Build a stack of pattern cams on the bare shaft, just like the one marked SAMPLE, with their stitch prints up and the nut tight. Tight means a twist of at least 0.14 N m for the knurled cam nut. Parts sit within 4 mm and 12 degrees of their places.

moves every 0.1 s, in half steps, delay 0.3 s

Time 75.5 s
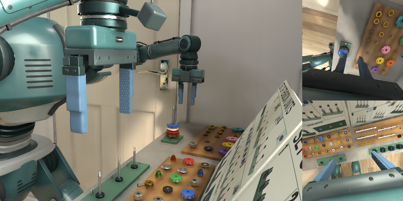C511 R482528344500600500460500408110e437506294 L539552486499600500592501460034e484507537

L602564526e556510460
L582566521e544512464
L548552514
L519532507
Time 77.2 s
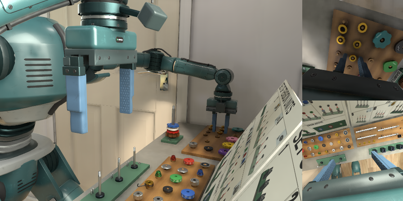C511 R482528344500600500460500408110e437506294 L568579494500600500592500460034e501512525

hold
hold
hold
hold
hold
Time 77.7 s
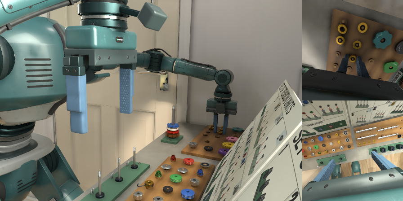C511 R482528344500600500460500408110e437506294 L568579494500600500592500460021e501512525

L498476499
L490452496
L458434488
L425430481
L402430476
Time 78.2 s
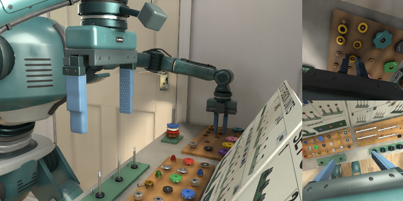C511 R482528344499600500460500408110e437506294 L568576494500600500592500460020e500511526

L389432473
L385434473
L386434471
L392438472
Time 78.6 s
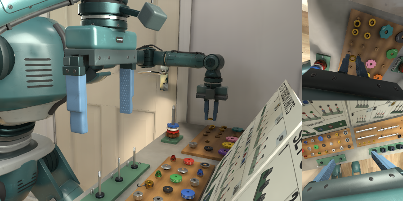C511 R482528344499600500460500408110e437506294 L552562490501600500592499460020e489507535

L402446476
L428476483
L457506490
L480516494
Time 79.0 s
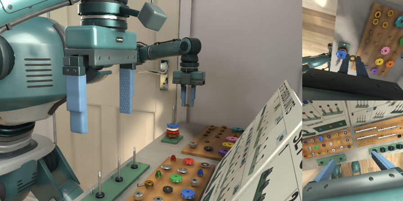C511 R482528344499600500460500408110e437506294 L529548484501600500592499460020e478506540

L494510499
L498504499
hold
hold
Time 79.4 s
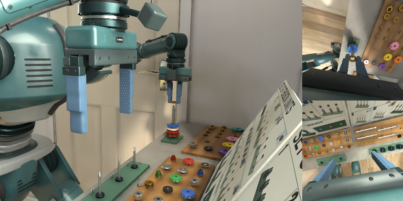C511 R482528344499600500460500408110e437506294 L521548482500600500592500460020e476506541

hold
L502502501
L502504501
L502506501
L500508500
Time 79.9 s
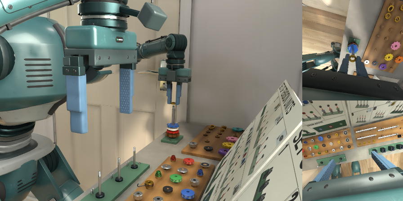C511 R482528344500600500460500408110e437506294 L521549482500600500592500460020e476506541

L500510500
L500510500
L500510500
L500510500
